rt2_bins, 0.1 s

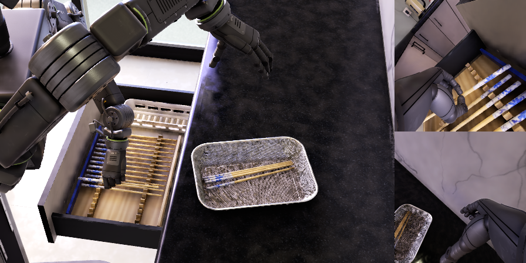R 508 -34 659, -1 0 -100, 98 -17 -1, 81, tips 13 -10 103, 18 89 104, 3 90 105, -11 90 102, -24 88 86. L 206 190 57, 1 5 -100, 20 98 5, 0, tips 14 -33 90, 16 -47 92, 5 -38 53, -8 -35 48, -18 -35 43. Base. Camera 371 -892 1362, 5 70 -71, 100 -6 1

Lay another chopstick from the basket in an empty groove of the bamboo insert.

0 128 128 128 128 128 128 0 128 128 128 128 128 128 128 128 128 128 128 128 128 128 128 129 124 122 129 136 130 255 128 128 128 128 128 128 128 128 128 128 128 128 128 128 128 128 128 128
